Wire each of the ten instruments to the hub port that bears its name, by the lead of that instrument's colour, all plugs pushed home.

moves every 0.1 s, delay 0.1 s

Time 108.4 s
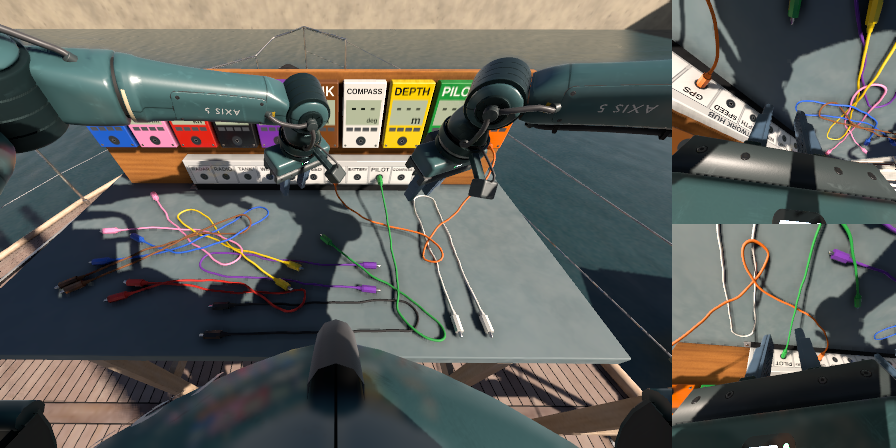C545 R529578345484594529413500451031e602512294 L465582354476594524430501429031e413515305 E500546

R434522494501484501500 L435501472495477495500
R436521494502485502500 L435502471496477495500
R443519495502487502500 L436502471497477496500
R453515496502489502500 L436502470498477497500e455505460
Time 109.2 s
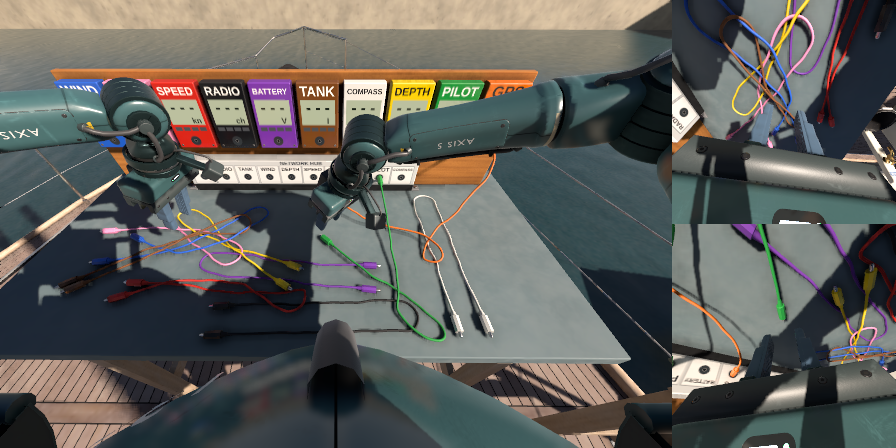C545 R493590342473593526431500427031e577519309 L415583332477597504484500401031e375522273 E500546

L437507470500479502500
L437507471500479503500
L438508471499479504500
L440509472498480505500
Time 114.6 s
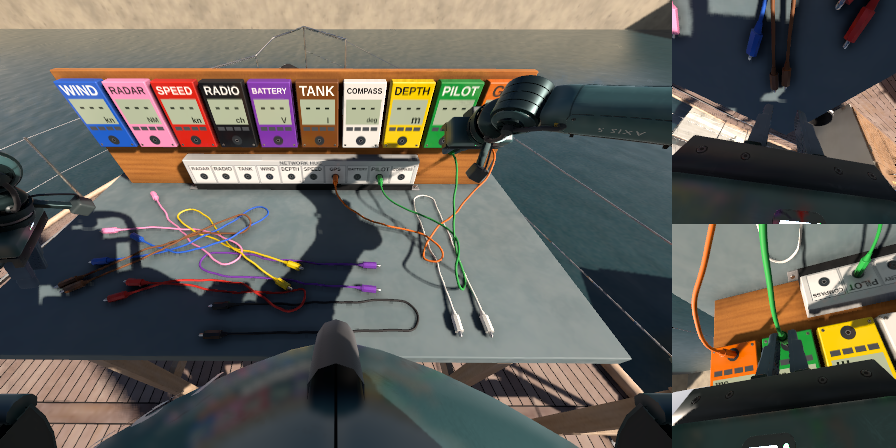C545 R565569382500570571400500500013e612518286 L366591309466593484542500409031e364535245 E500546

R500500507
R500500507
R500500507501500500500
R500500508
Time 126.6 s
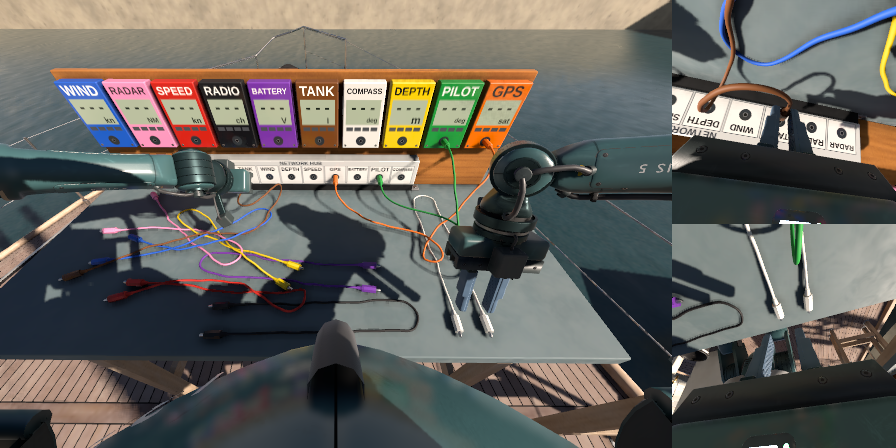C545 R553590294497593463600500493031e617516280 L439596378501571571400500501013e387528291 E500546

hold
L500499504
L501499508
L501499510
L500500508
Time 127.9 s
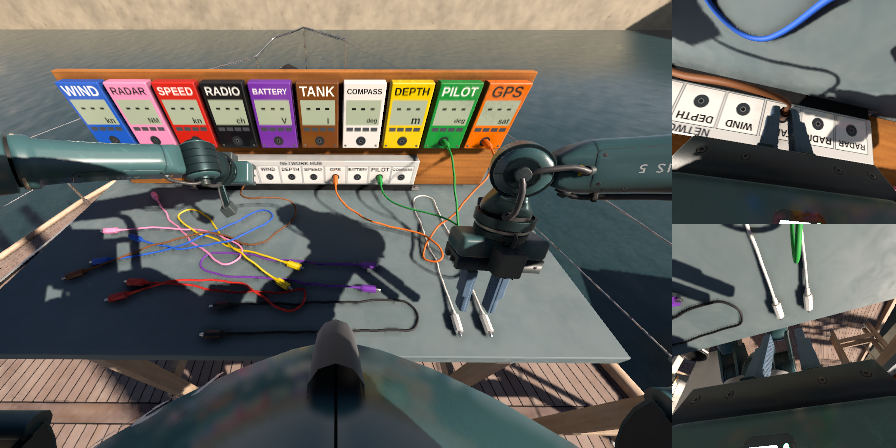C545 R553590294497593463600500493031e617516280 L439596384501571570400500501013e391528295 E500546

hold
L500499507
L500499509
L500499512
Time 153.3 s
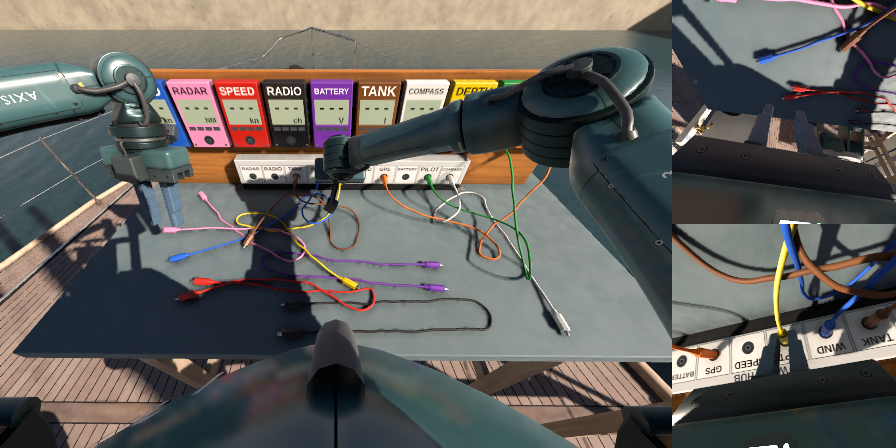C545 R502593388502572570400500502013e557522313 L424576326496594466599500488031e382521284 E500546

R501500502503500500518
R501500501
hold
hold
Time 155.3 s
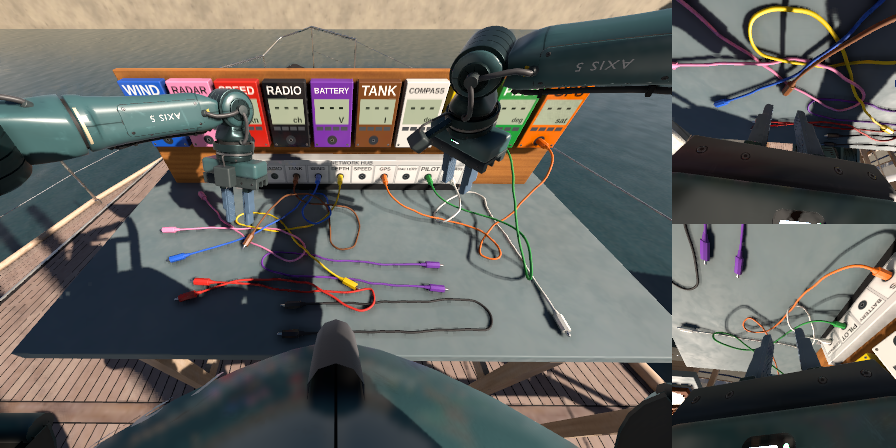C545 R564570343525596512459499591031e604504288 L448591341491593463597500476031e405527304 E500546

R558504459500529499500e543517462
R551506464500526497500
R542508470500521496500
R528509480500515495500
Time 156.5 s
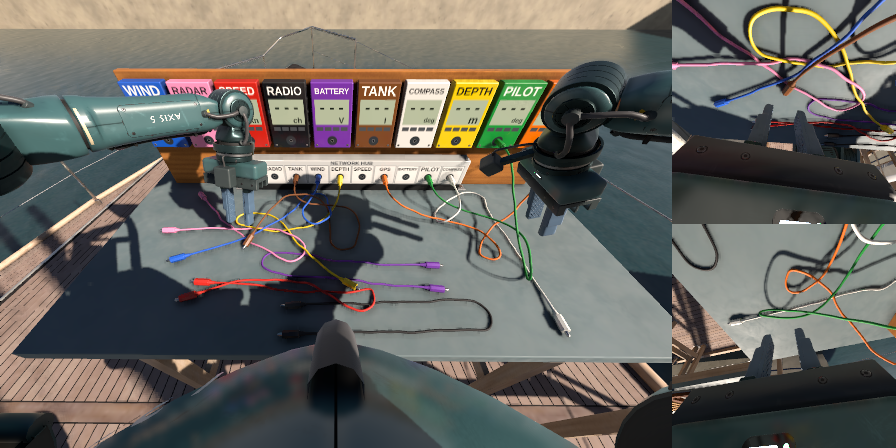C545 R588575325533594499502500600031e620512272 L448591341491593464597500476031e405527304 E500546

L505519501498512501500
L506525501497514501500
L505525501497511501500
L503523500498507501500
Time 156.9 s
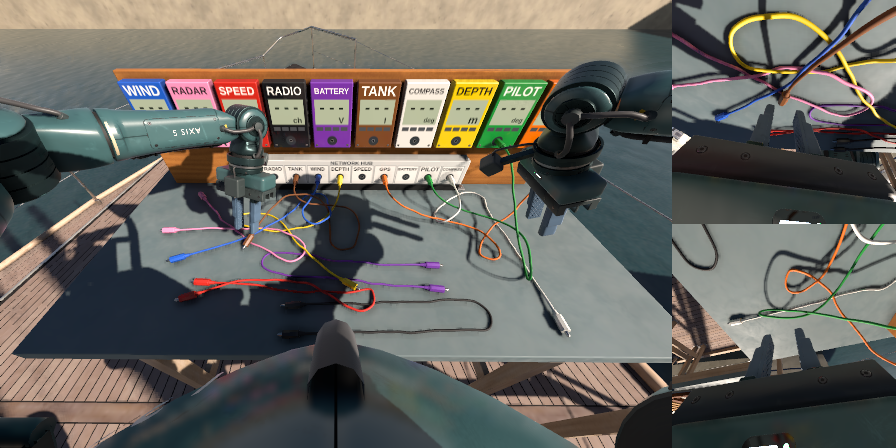C545 R588575325533594499502500600031e620512272 L450600342484591462592500460028e411532307 E500546

L502518500499504501500
L500512500
L500507500
hold
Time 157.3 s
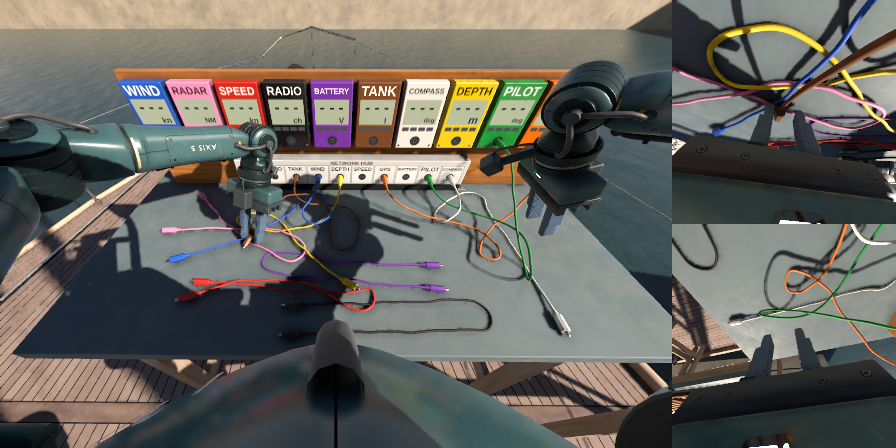C545 R588575325533594499502500600031e620512272 L451606342482591462590500457028e413535308 E500546

hold
L500501500499500500472
hold
hold
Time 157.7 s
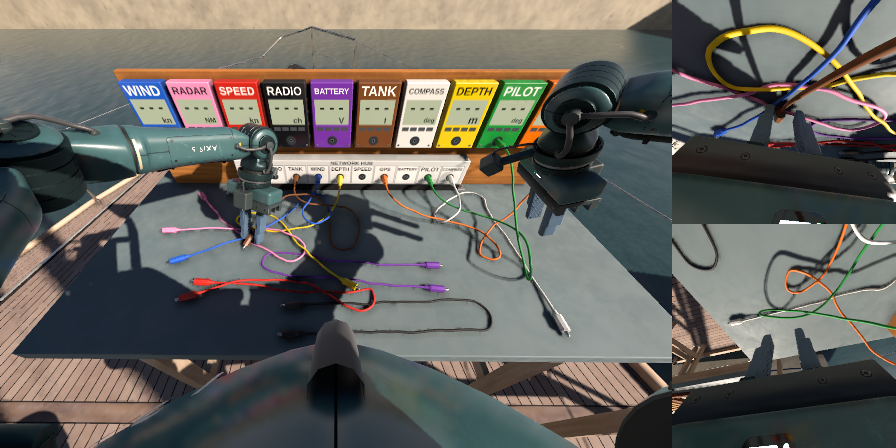C545 R588575325533594499502500600031e620512272 L450606342482590461590500457019e413535308 E500546

hold
hold
hold
hold
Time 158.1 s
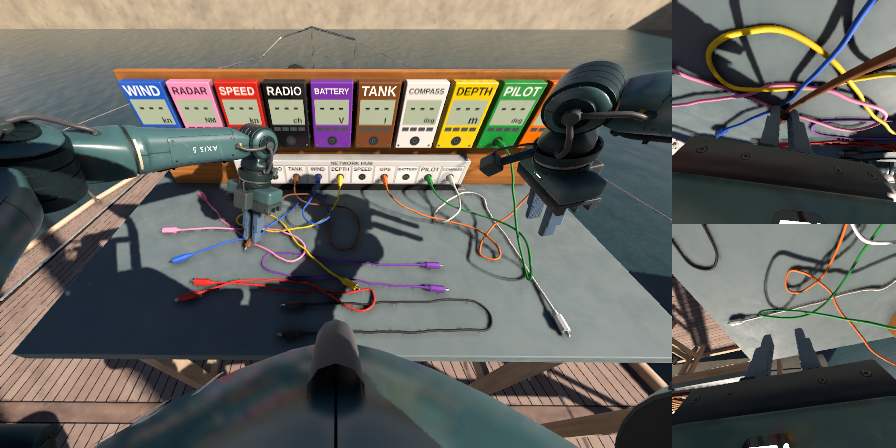C545 R588575325533594499502500600031e620512272 L450606342482590461590500457012e413535308 E500546

hold
L501491500502502499500
L503479502504505498500
L510461506506512496500
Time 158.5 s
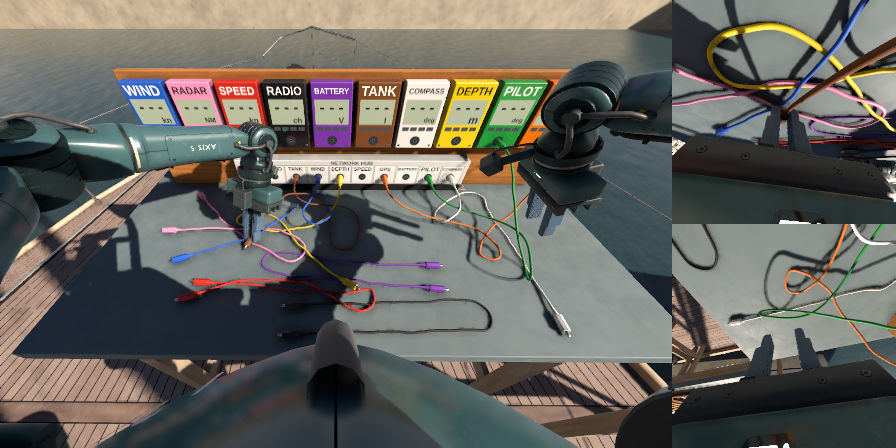C545 R588575325533594499502500600031e620512272 L451600342482592465588500453012e412532307 E500546

L518448510508519495500e503469498
L526444514508527495500e512468500
L532447517506532495500e521472502
L536454519504536495500e528478504
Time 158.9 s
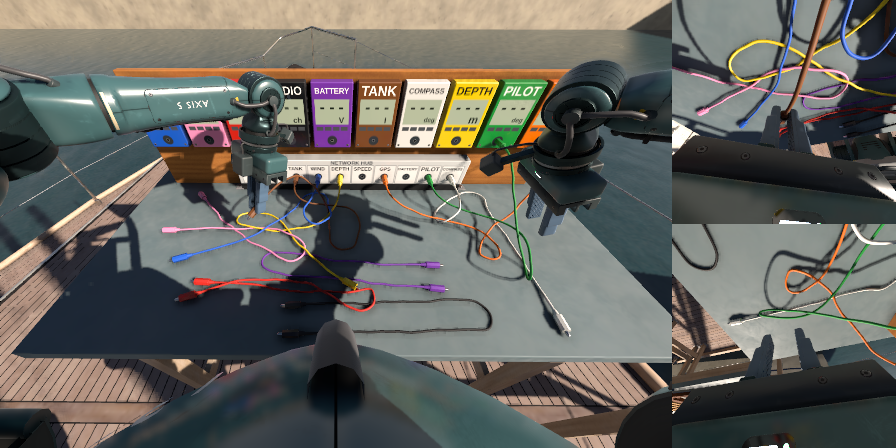C545 R588574325533594499502500600031e620512272 L461581347479596481567500426012e416520308 E500546

L538460521503538495500
L538468521502540497500
L539474521501541498500
L539481521500542501500
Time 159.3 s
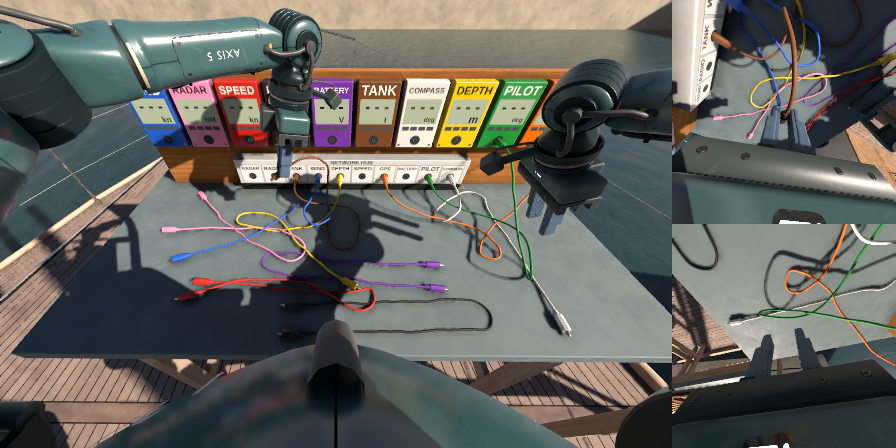C545 R588574325533594499502500600031e620512272 L477566356478597496517500402012e431514310 E500546

R500500500 L539487520500543503500
L539492519502543506500
L539496518504542508500
L538499516506542511500
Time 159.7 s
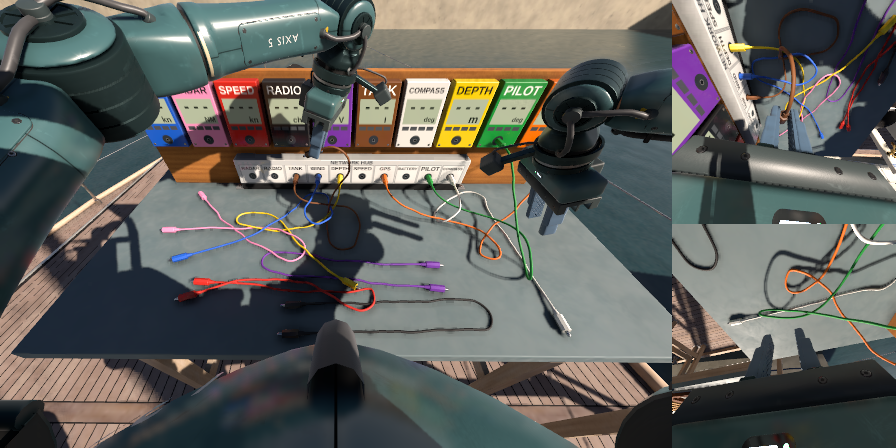C545 R588574325533594499502500600031e620512272 L493562364473595513458500409012e449514310 E500546

L538501514508542512500
L538503513511540512500
L538504513514539511500
L537506515516539509500
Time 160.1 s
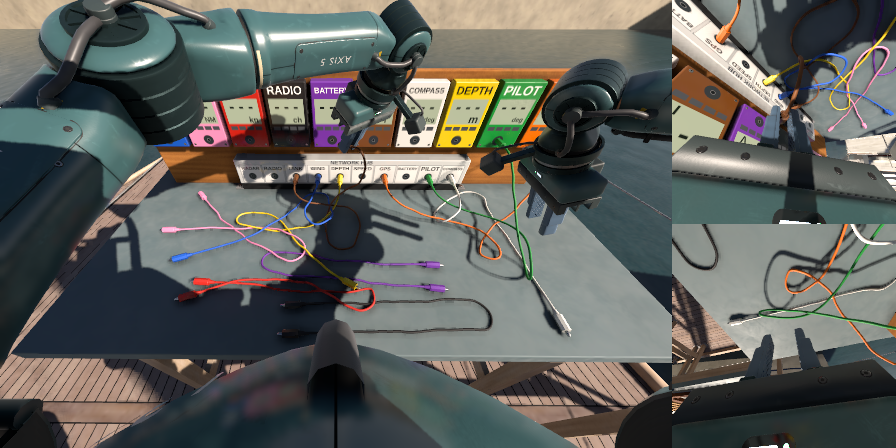C545 R588574325533594499502500600031e620512272 L508563370473586543415500447013e458513308 E500546

L535508516517538507500
L528512519515533504500
L521515521512527502500
L512514520507517501500
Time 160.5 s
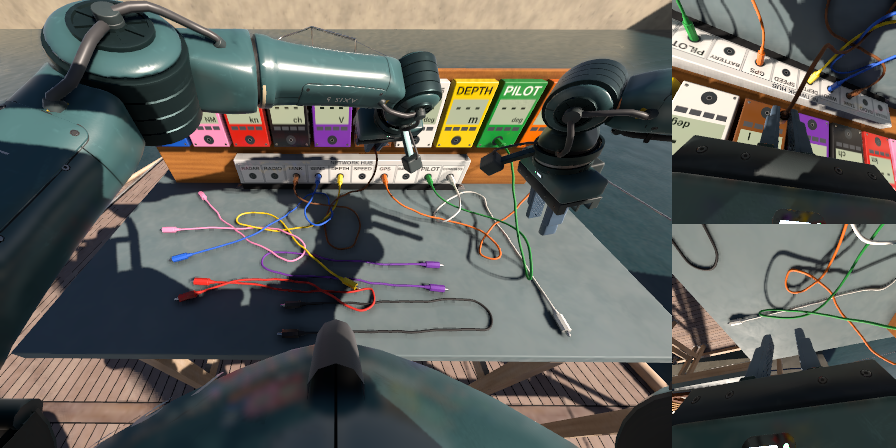C545 R588574325533594499502500600031e620512272 L521568377495573568400500493013e456515309 E500546

L505510515503509500500
L502505508
hold
L500500500500500500500
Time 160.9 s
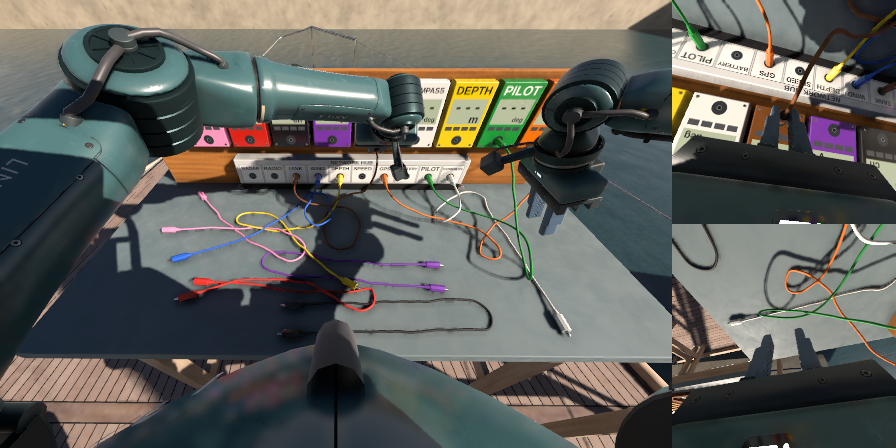C545 R588574325533594499502500600031e620512272 L522571381501571570400500501013e455517310 E500546

hold
L499500500
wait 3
L500502503
L500504507
L500504508
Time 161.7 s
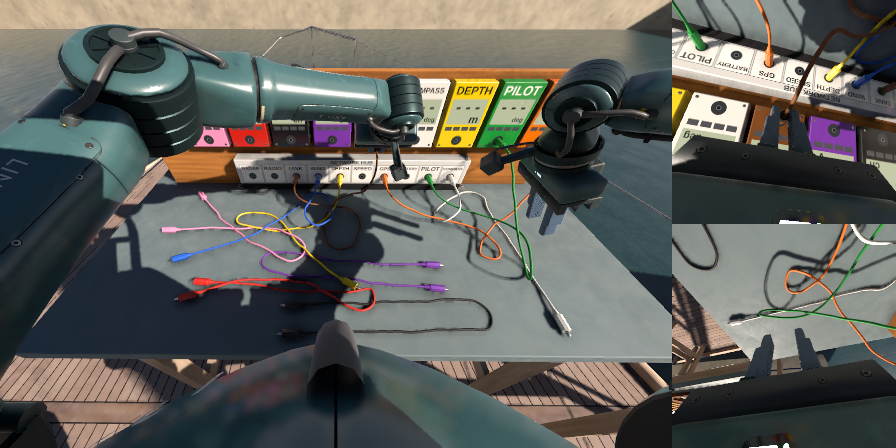C545 R588574325533594499502500600031e620512272 L522571382500571570400500501013e456518310 E500546

L499502508
L499501508
L499500508
L500500508
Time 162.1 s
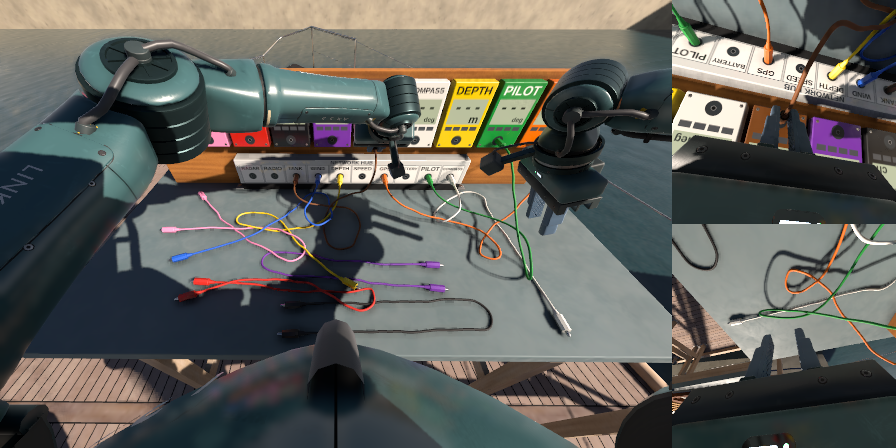C545 R588574325533594499502500600031e620512272 L522572385501571570400500501013e457520310 E500546

L499500509501500500500
L499500509
hold
hold
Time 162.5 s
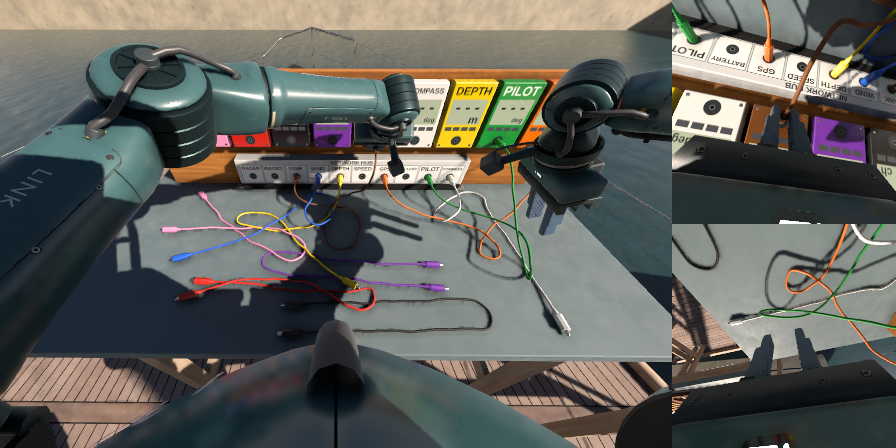C545 R588574325533594500502500600031e620512272 L522572387501572570400500501012e458520310 E500546

L499499508
L499499510
hold
hold
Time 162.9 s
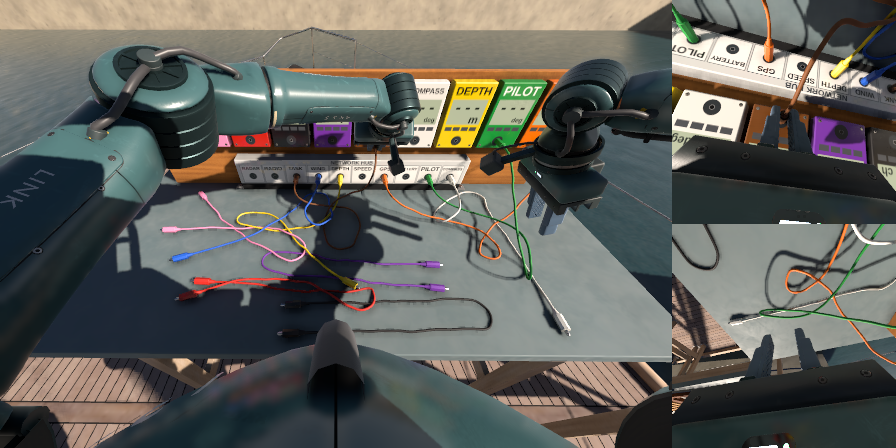C545 R588574325533594500502500600031e620512272 L522572387500572569400500501012e459521310 E500546

hold
L498499512
L498499514
L498499513
hold
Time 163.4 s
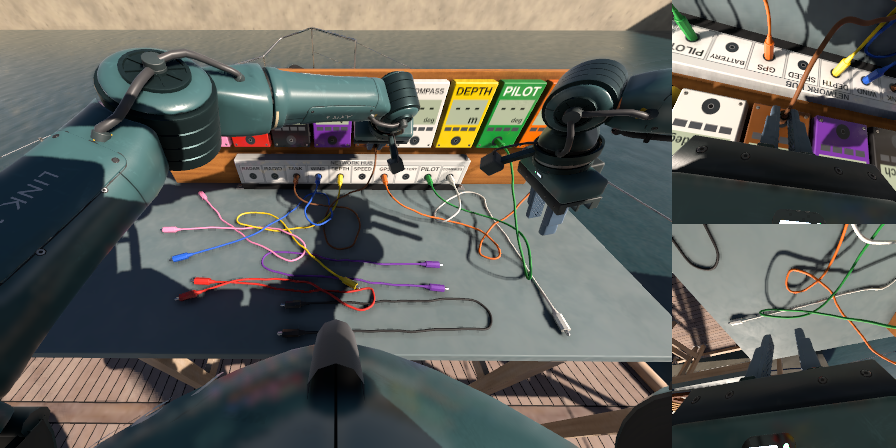C545 R588574325533594500502500600031e620512273 L522572388500572569400500501013e459521311 E500546

hold
L498499506
L497500502502500500518
L497500501
hold
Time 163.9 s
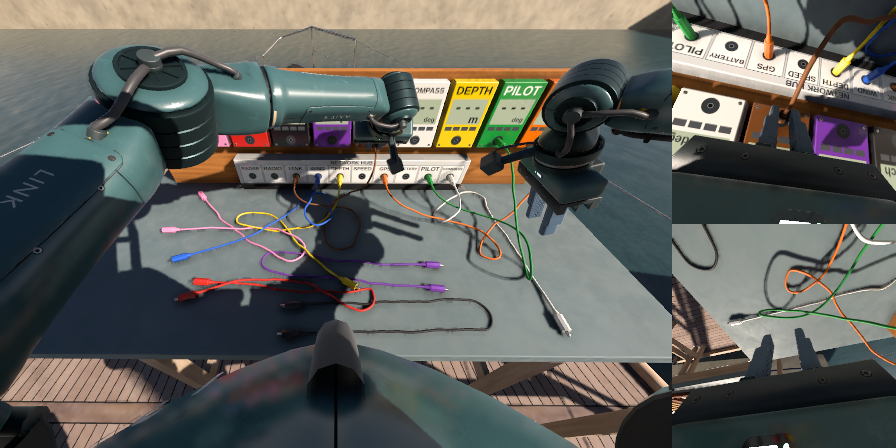C545 R588574325533594499502500600031e620512272 L521572388500571570400500501024e458520310 E500546

hold
R499501500 L501498499
R492503500 L501491496
R482507500500500499500 L498482491500498499500
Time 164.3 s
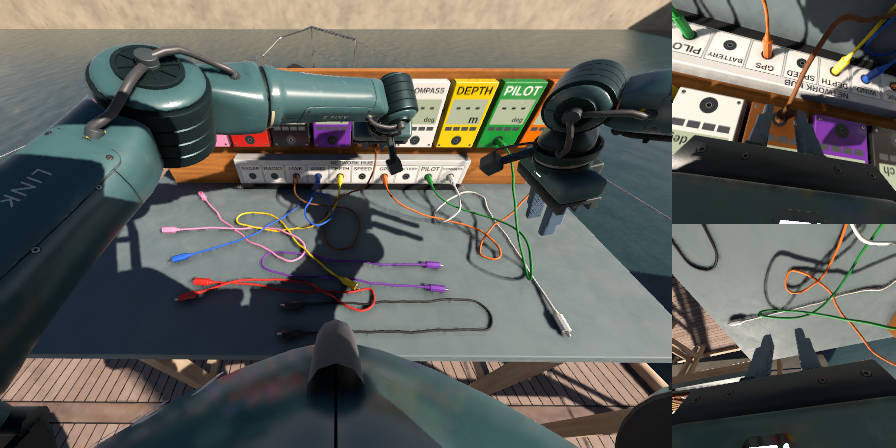C545 R587575325533594499502500600031e620511273 L522571387500571570400500501031e457520310 E500546

R466512500e480490525 L485473482496492499500
R452517500500500499500 L469470476492486499500
R443520499500500498500 L452477477487480498500
R442522499 L439488483484477497500
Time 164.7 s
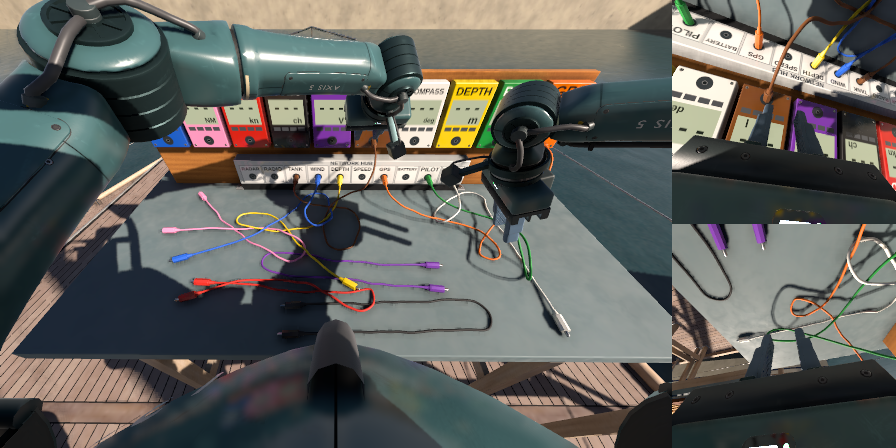C545 R569581325536593499503500600031e609508286 L510560379490578562401501483031e450511309 E500546

R449521500500500499500 L433495487483475495500
R459519500e465502528 L431498488484475494500
R472514499500500500500 L431499487486475494500
R483509499 L431499486489474494500
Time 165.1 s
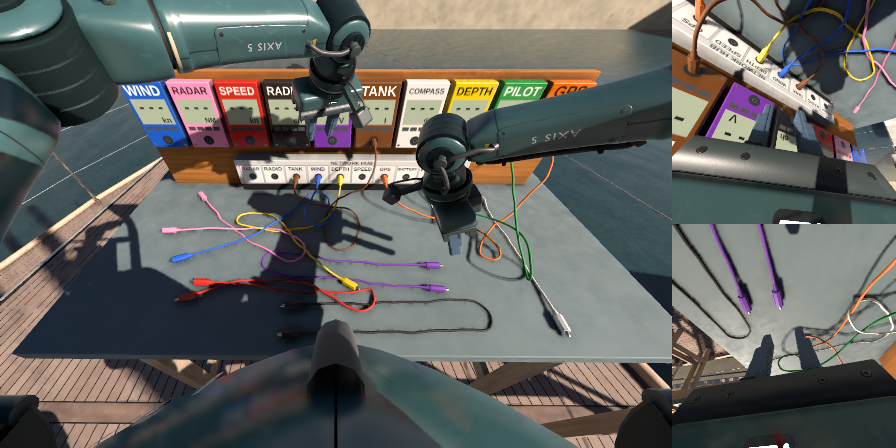C545 R552589325538593499503500600031e594509298 L483559374479590538413501451031e433509308 E500546

R492504500 L432501484491474494500
L433504482493474494500e454498487
L433508481495474495500e453501484
R501500500 L434512481496474496500
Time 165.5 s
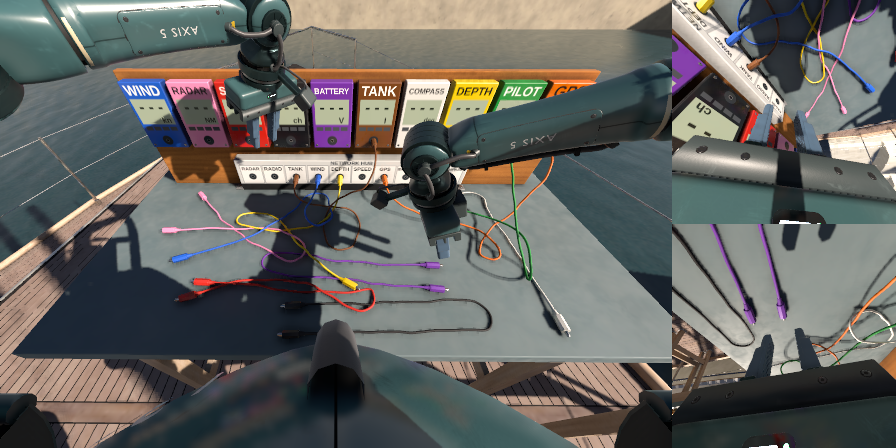C545 R550590325537593499503500600031e593510299 L455560367476595520437501422031e414509303 E500546

L435517481498475498500
L436523481499476499500
L438528481499478500500
L439532482500479501500
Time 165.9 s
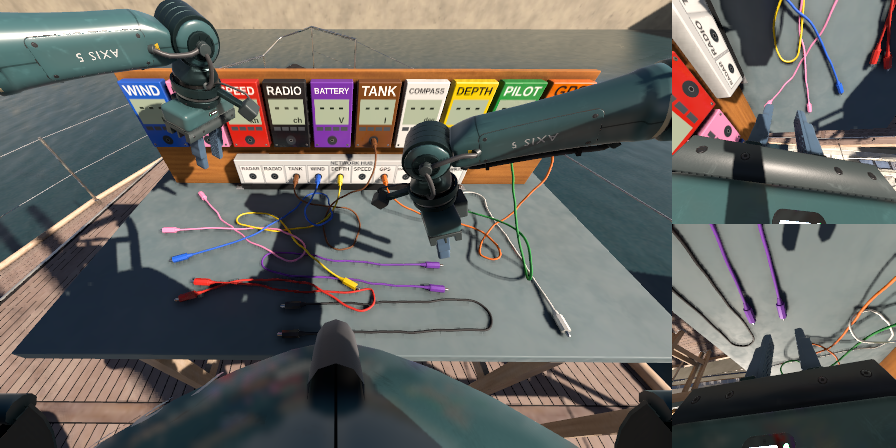C545 R550590325537593499503500600031e593510299 L428569359473596510467500405031e396514295 E500546

L442536482500479502500
L445538483500480503500e475515481
L453536486500483504500e482512485
L462532489500486504500
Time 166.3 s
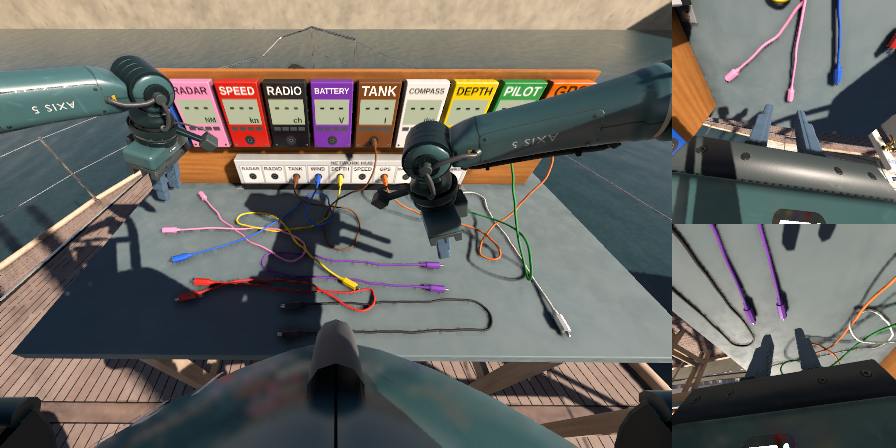C545 R550590325537593499503500600031e593510299 L406584352468595502495500400031e385520287 E500546

L476523493500490504500
L487515496500494504500
L496507498500497503500
hold
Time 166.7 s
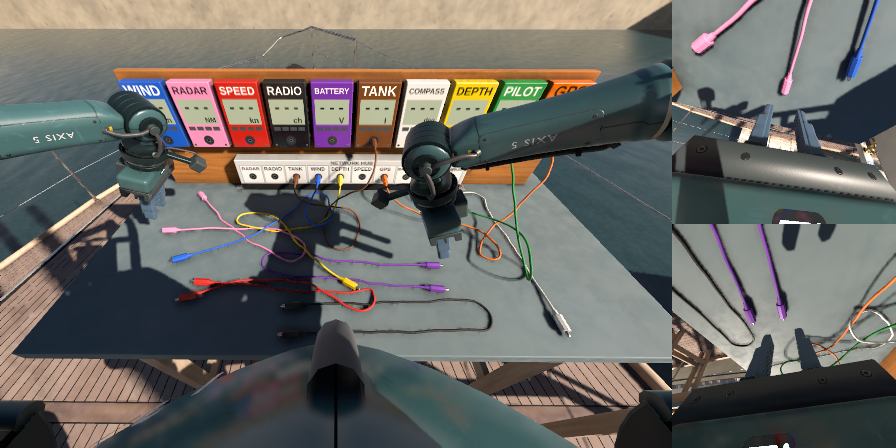C545 R550590325537593499503500600031e593510299 L399591350463593498505500400031e384523286 E500546

L500500500
hold
R500502500500500499500
R499510501500502492500
R498519501499503485500
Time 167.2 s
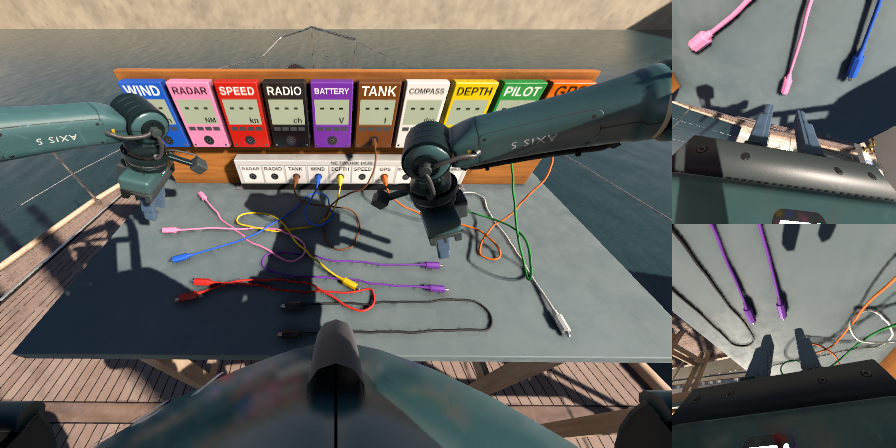C545 R550591325539592499503500600031e590510301 L399591350463593498505500400031e384523286 E500546

R497526501499503481500
R498527501499503481500
R499523501499502483500
R499518500499501486500
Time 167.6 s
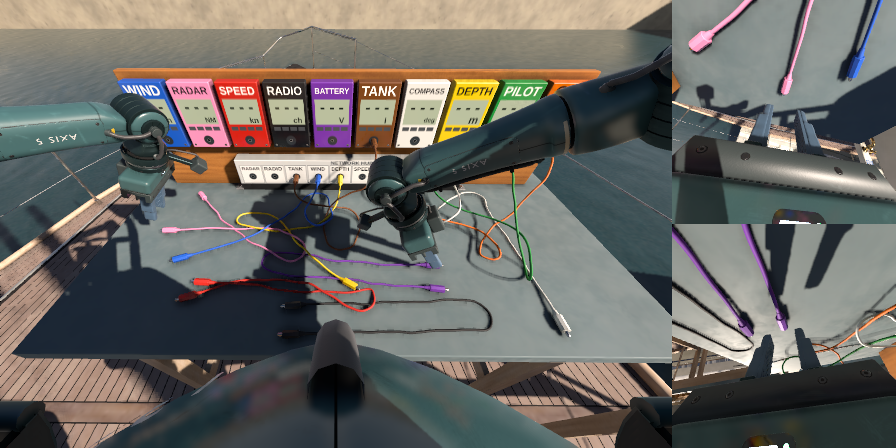C545 R550601326561579495508500600031e573518310 L399591350463593498505500400031e384523286 E500546

R499512500499500491500
R499508500500500495469
R500504500500500497500
hold
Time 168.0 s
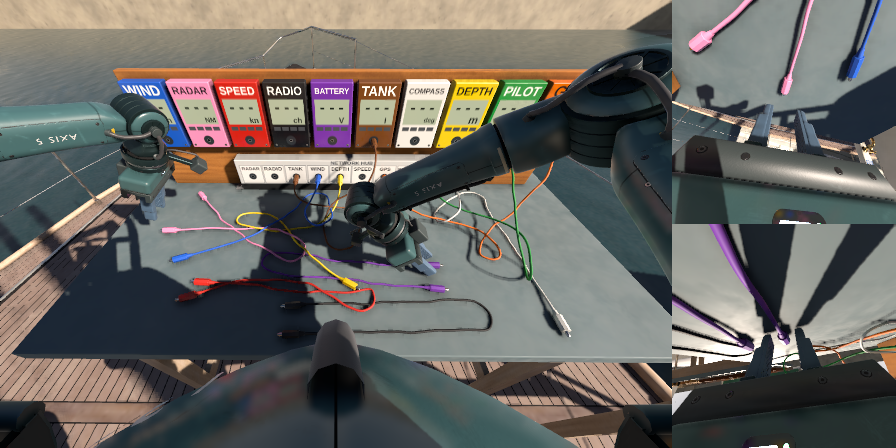C545 R549605326571571495508499600024e566521312 L399591350463593498505500400031e384523286 E500546

hold
hold
hold
hold
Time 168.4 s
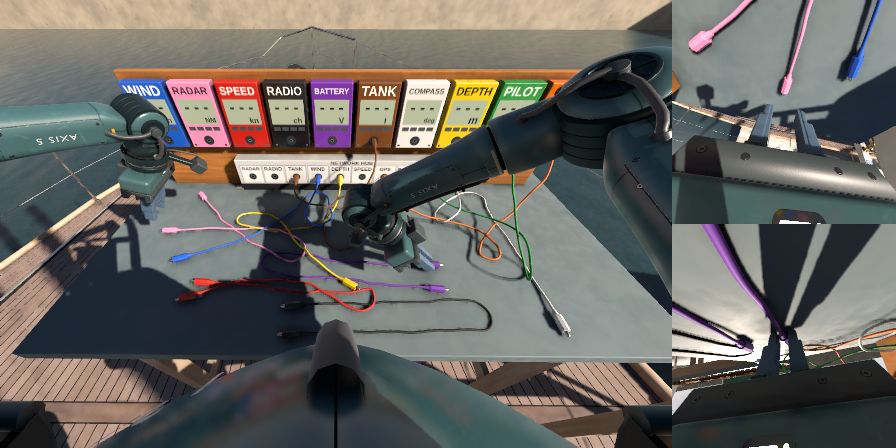C545 R549605326571570495508499600013e566521312 L399591350463593498505500400031e384523286 E500546

hold
R501493499499499502500
R501483501500497504500
R500466510500491507500
R499456519500483510500e524464484
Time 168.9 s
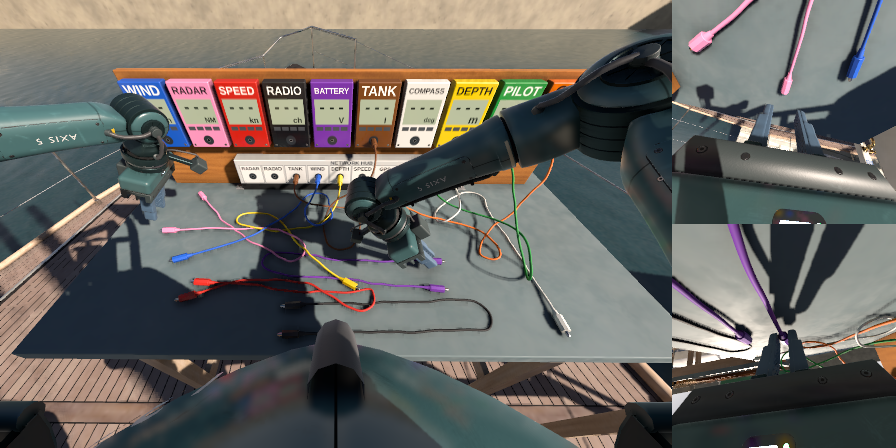C545 R549598328568573498502500600013e570516310 L399591350463593498505500400031e384523286 E500546

R499457530499475512500
R499465538498469511500
R499476542497466509500
R498484543497463507500
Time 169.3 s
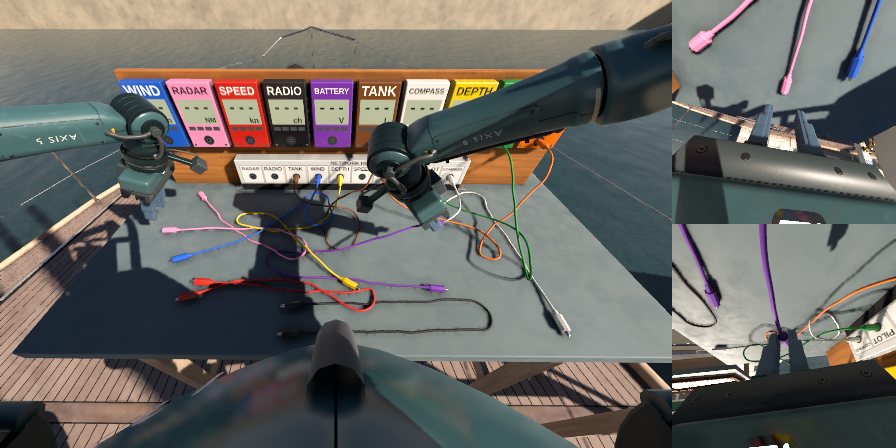C545 R549583342551583521462500593013e582506303 L399591350463593498505500400031e384523286 E500546

R499492542499462503500
R499498540501461500500
R499504537504461497500e515504494
R498509534508461495500e516509495
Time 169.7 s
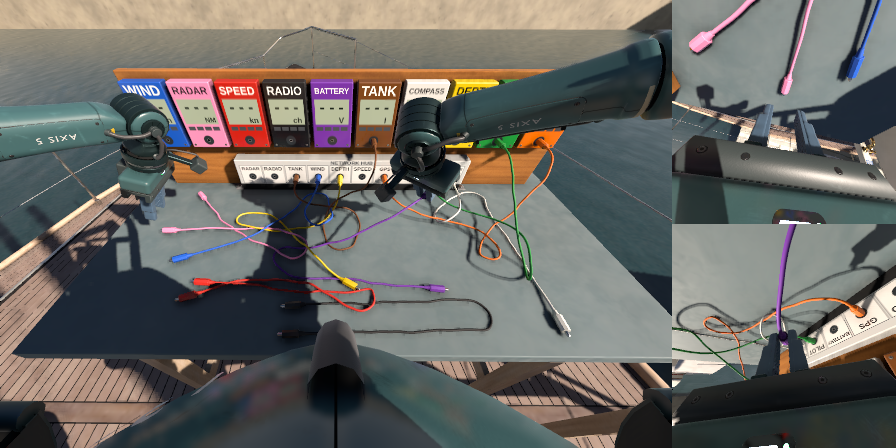C545 R548582358532584544419500559013e590507300 L399591350463593498505500400031e384523286 E500546

R498514532511462495500e523521495
R498519531513465496500e526529495
R499522531511471497500e522533497
R499523530509478498500e514531500
